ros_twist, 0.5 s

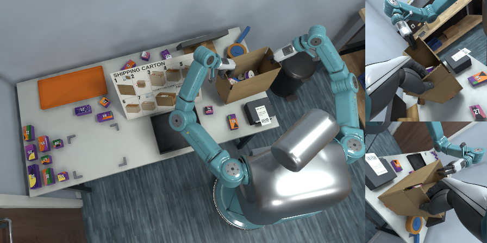R 565 -92 1073, 29 5 -95, -18 98 -1, 0, tips 16 40 124, 23 53 125, 4 54 125. L 530 149 1071, -7 -2 -100, -19 98 0, 0, tips 18 -38 124, 25 -51 125, 5 -51 125. Base. Camera 0 441 2226, 29 -5 -96, -19 -98 -1

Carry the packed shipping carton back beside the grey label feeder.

right_twist: {linear: {x: 0.001, y: -0.001, z: -0.103}, angular: {x: 0.01, y: 0.00, z: -0.01}}
right_gripper: {position: 0.000}
right_thumb: {thumb_x: 0.000, thumb_y: 0.000, thumb_z: 0.000}
right_index: {index_x: 0.000, index_y: 0.000, index_z: 0.000}
right_middle: {middle_x: 0.000, middle_y: 0.000, middle_z: 0.000}
left_twist: {linear: {x: 0.000, y: -0.001, z: -0.102}, angular: {x: 0.00, y: 0.00, z: 0.00}}
left_gripper: {position: 0.000}
left_thumb: {thumb_x: -0.001, thumb_y: -0.004, thumb_z: -0.002}
left_index: {index_x: 0.000, index_y: 0.002, index_z: -0.001}
left_middle: {middle_x: 0.000, middle_y: 0.000, middle_z: 0.000}
cmd_vel: {linear: {x: 0.000, y: 0.000}, angular: {z: 0.000}}
